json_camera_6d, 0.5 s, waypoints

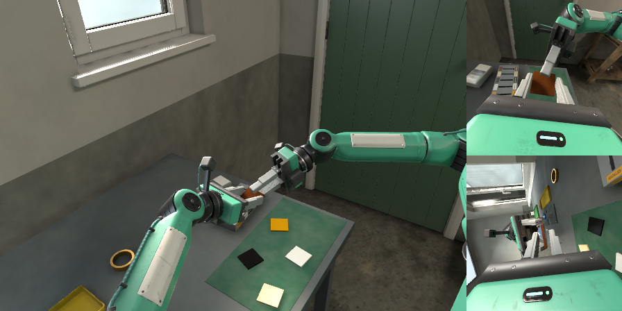R 58 89 819, -81 54 -23, 26 69 68, 22. L 37 96 801, 66 -7 75, 72 33 -61, 49. Camera 685, -5 -85 -52
{"right": {"position": [0.058, 0.089, 0.819], "rotation": [-0.528, -0.486, 0.696, 0.263, 0.686, 0.679], "gripper": 0.022}, "left": {"position": [0.037, 0.096, 0.801], "rotation": [0.202, -0.943, -0.264, 0.723, 0.325, -0.609], "gripper": 0.049}}

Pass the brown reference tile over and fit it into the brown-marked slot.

{"right": {"position": [0.058, 0.089, 0.820], "rotation": [-0.528, -0.486, 0.696, 0.263, 0.686, 0.679], "gripper": 0.000}, "left": {"position": [0.037, 0.096, 0.801], "rotation": [0.202, -0.943, -0.264, 0.723, 0.326, -0.610], "gripper": 0.039}}
